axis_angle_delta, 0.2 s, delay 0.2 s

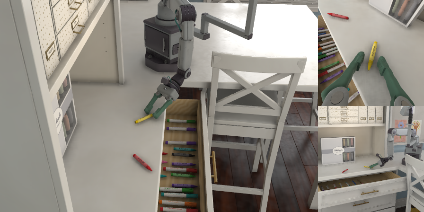R 366 313 911, 86 8 -50, 3 -100 -9, 35. Camera 1108 1200 1727, -54 -62 -56, -75 66 0

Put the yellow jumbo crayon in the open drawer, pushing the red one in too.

position: 0.0 0.1 0.0; rotation: 0.76 0.38 0.53 0.4; gripper: 0.8
